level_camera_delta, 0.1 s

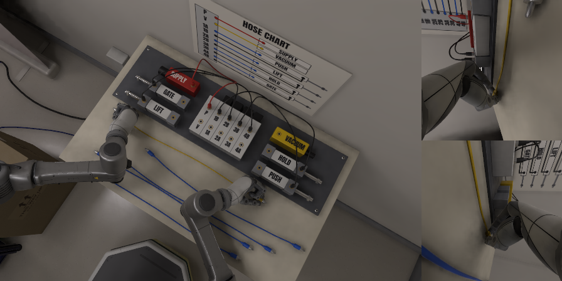R 160 1073 62, 69 63 -36, 49 -4 87, 1, tips 16 37 135, 17 60 135, 7 47 77, -11 44 69. L -321 1073 358, -56 63 54, -67 4 -74, 0, tips 17 -38 133, 17 -61 134, 7 -48 70, -11 -45 62. Base. Camera 1087, 0 97 23, 100 0 0

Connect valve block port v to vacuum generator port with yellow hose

R499493501500500500499t502520493i503484494m500500498r500500497 L501494501500500500499t501488496i502509496m500499498r500499499 B500500500
